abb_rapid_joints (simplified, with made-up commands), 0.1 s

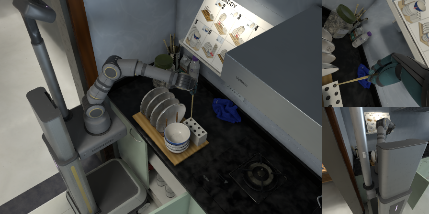R joints 16 22 -34 81 54 70 -94, 489 -243 1131, 14 -11 -98, 86 51 6, 0, tips 13 33 105, 20 46 105, 5 45 105. Torso joints 573. Base. Camera -284 -1025 2323, 38 51 -77, 81 -59 0
MoveAbsJ [16.1,21.8,-34.0,80.8,53.5,69.6,-94.4], v10, fine, tool0;
g_MoveTo 0.4;
Set_thumb [13.0,32.6,104.6];
Set_index [20.1,45.8,104.6];
Set_middle [5.4,45.4,105.3];
Set_torso [573.0];
Set_base [0.0,0.0,0.0];

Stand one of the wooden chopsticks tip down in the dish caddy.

MoveAbsJ [16.1,21.8,-33.7,82.0,53.8,68.7,-95.3], v60, fine, tool0;
g_MoveTo 0.0;
Set_thumb [12.8,34.2,103.6];
Set_index [20.0,45.5,104.5];
Set_middle [5.4,44.8,105.0];
Set_base [0.1,0.0,0.0];
